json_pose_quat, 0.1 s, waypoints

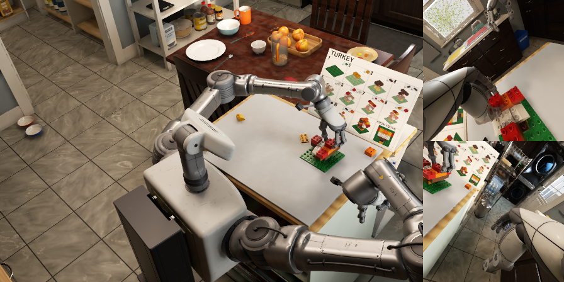R 503 -260 156, 0 0 -100, 100 0 0, 74, tips 11 6 134, 25 96 135, 7 96 135, -11 43 71. L 686 64 114, 0 0 -100, -7 100 0, 26, tips 15 -29 133, 26 -71 135, 7 -71 135, -11 -46 60. Base. Camera -313 -732 1291, 38 64 -67, 80 -59 -11
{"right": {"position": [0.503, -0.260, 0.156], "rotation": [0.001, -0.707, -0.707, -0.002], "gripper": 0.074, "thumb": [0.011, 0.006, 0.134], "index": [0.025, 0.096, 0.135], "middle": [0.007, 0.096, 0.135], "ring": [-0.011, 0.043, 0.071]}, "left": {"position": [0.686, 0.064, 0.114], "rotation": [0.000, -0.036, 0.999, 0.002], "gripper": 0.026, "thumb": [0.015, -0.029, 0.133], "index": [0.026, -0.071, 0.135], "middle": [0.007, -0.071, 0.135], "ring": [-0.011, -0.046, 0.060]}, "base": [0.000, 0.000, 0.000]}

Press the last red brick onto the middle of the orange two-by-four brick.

{"right": {"position": [0.504, -0.260, 0.156], "rotation": [0.001, -0.706, -0.708, -0.002], "gripper": 0.076, "thumb": [0.012, 0.005, 0.134], "index": [0.026, 0.096, 0.135], "ring": [-0.011, 0.044, 0.070]}, "left": {"position": [0.686, 0.064, 0.111], "rotation": [-0.001, -0.041, 0.999, 0.004], "gripper": 0.013, "ring": [-0.011, -0.045, 0.061]}, "base": [0.000, -0.001, 0.000]}
